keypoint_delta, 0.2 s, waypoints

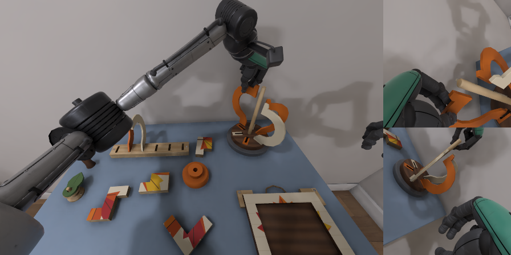R 405 265 195, 6 94 32, -56 -23 79, 19, tips 15 30 124, 24 64 126, 6 64 125, -10 40 66, -21 39 59. L 162 219 414, -8 97 25, -89 4 -46, 0, tips 15 -41 124, 24 -55 125, 6 -55 125, -10 -43 56, -22 -42 51. Base. Head 12 28. Camera 411, -4 67 74, 100 5 0

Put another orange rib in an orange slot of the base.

R500500500497499504503501496t500500500i500500500m500500500r500500499l500500500 L501507499500499503500499503t507455468i494526485m498524484r500500500l501501501 B500500500
